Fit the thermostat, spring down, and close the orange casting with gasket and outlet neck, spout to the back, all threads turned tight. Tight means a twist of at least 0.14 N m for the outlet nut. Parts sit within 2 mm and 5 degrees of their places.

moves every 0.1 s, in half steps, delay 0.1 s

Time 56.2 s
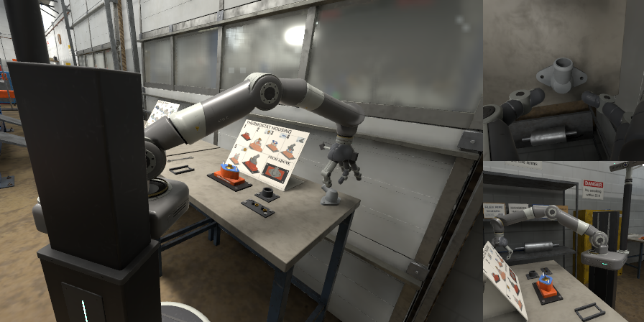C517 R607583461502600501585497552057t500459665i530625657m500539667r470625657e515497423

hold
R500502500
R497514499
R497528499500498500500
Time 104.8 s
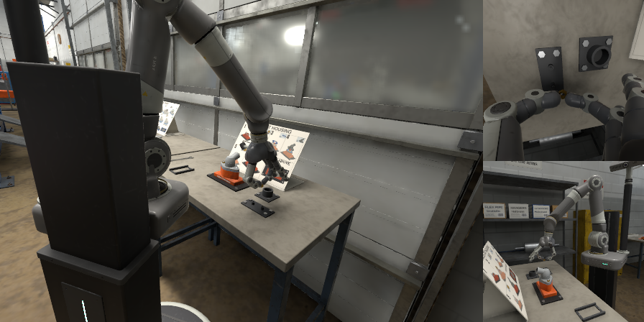C517 R525579441519598509576479561005t500484658i530600674m500512659r470603674e444448401

R458468585506478493500
R457476588504476499500
R457482588503478501500
R458488590498478507500
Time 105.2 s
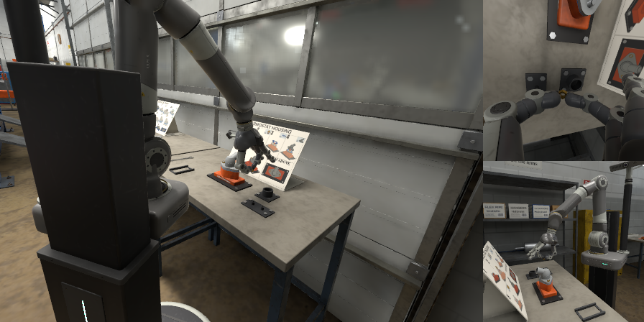C517 R516572460524595518563471572005t500483658i530600674m500512659r470603674e438448396

R459494592492476512500
R461502591483478517500
R463512586475480523500
R473526567475484523500
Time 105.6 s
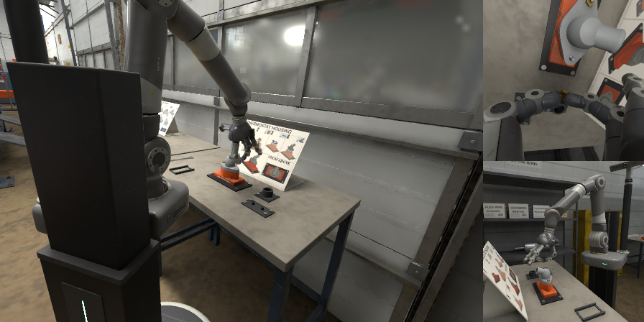C517 R507570479514598514552481583005t500483658i530600674m500512659r470603674e443449407

R483536543481488516500
R490534519489494511500
R498524505
R502514499
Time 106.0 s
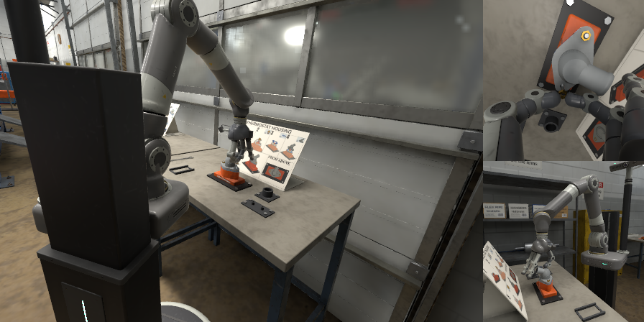C517 R502577490500600499546501589006t500483658i530600674m500512659r470603674e451454425

hold
hold
hold
R500502500
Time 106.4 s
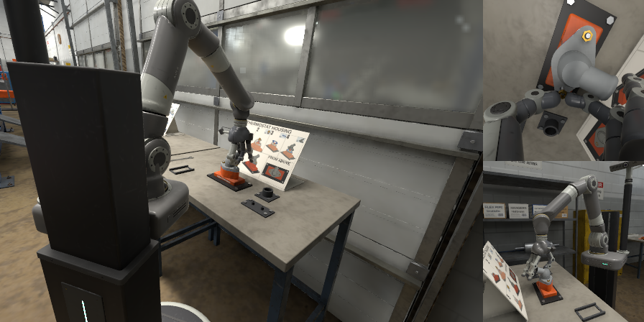C517 R502579490500600499546501589006t500483658i530600674m500512659r470603674e452454425

R501506497502500499500
R503510497
R503510497
R502510499
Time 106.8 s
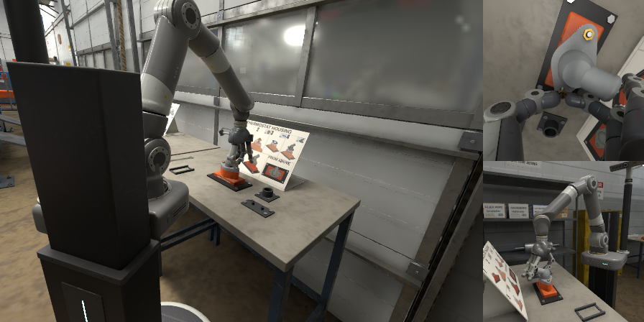C517 R502580489500600500546500589006t500483658i530600674m500512659r470603674e452454425

R500510500
R500510500
R500506500i500499500m500496499
Rt500501500
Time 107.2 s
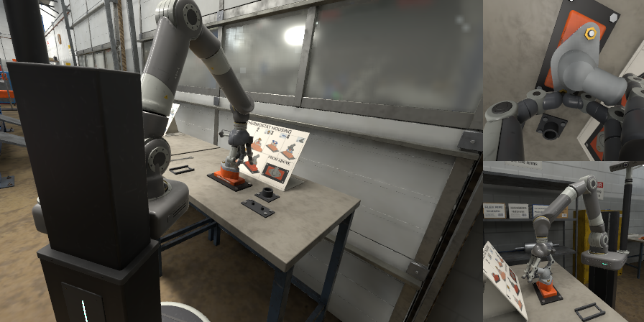C517 R502582489500600500546500589000t500487656i530600674m500508657r470603674e453455426

Rt500501500i500499500
Ri500497501m500498500
Rt500503502i500526482m500499503r500522483
R500500500
hold
Rt500499501m500500501
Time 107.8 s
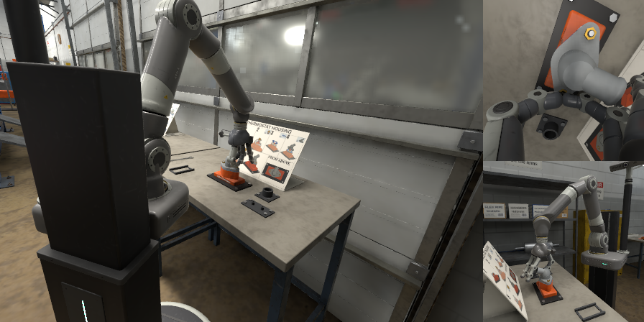C517 R502582489500600500546500589000t500488657i530616664m500507659r470614666e453455426

Rt500501499i500500499m500497498r500506495
Rt500503498i500493506m500494497r500500499
R500500500r500495504
Ri500492506r500492506
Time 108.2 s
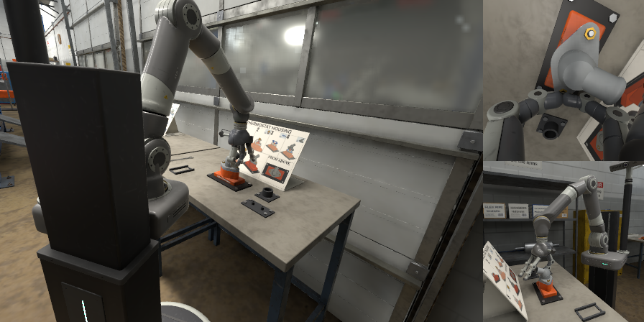C517 R502582489500600500546500589000t500488657i530622659m500507659r470621661e453455426

Ri500492506r500492506
Ri500492506r500492506
Rt500503499m500496498
R500502500t500499499i500501499m500501499r500502499
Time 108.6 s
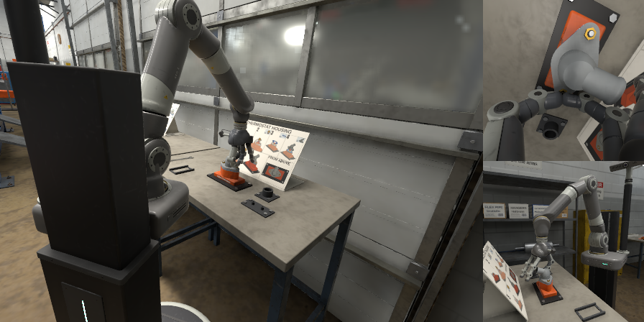C517 R502582489500600500546500589000t500488657i530613666m500507659r470612667e453455426

Rt500494500i500510492m500508500r500509493
Rt500491501i500513490m500512501
Ri500512491
Rt500492501m500507501r500506495
